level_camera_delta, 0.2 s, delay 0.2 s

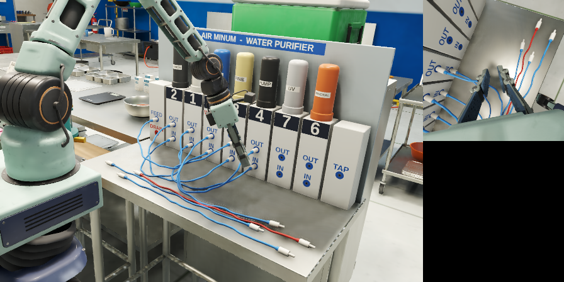R 112 416 960, 42 91 0, 0 0 -100, 23. Base. Camera 563, 2 36 93, 100 -5 0

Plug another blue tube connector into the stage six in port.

R546522426499534500500
